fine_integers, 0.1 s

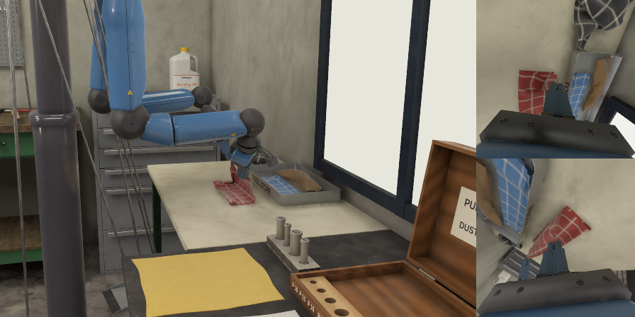R 409 -78 893, 9 60 -79, -66 -56 -50, 2. L 431 158 895, 42 -3 -91, 90 -8 42, 2. Base. Camera -31 -1522 1289, 27 93 -23, 96 -28 1
40949,-7751,89334,-23205,9222,1894,187,43050,15829,89464,20573,18863,4235,182,0,0,0

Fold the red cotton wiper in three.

40931,-7890,89332,-23262,9254,1880,0,43130,15701,89438,20499,18960,4255,0,5,0,0
